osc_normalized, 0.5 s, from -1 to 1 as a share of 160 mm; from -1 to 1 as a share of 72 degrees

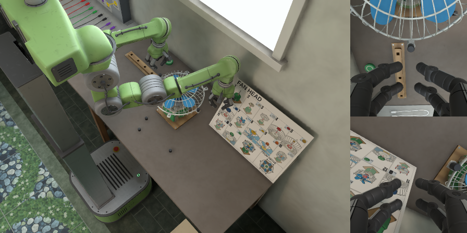R 507 -395 219, 0 1 -100, -52 85 0, 20, tips 19 -18 146, 18 18 147, -18 19 147, -18 -18 147. L 436 -29 237, 0 16 -99, -100 4 1, 20, tips 18 19 146, 18 -17 146, -18 -16 146, -18 17 146. Base. Camera -165 -854 1350, 35 40 -84, 75 -66 0

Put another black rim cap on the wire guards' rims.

[0.002, 0.001, -0.001, 0.000, 0.000, 0.000, 0.68, 0.000, 0.000, 0.000, 0.000, 0.000, 0.000, 0.000, 0.000, 0.000, 0.000, 0.000, 0.000, 0.432, 0.469, -0.126, -0.032, 0.003, -0.451, 0.56, 0.000, -0.009, 0.001, 0.000, 0.000, 0.000, 0.000, 0.000, 0.000, 0.000, -0.007, -0.001, 0.000, 0.000, 0.000]
